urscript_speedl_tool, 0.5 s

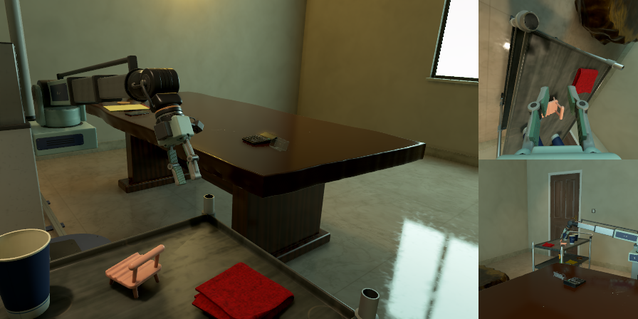R -109 280 743, 33 87 -37, 81 -46 -37, 34. Base. Camera 1200, 1 30 95, 100 -4 0

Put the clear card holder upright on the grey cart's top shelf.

speedl(in_tool([0.238, -0.012, -0.049, -0.05, 0.13, -0.24]), a=5)
rq_move(158)
set_base([0.000, 0.000, 0.000])
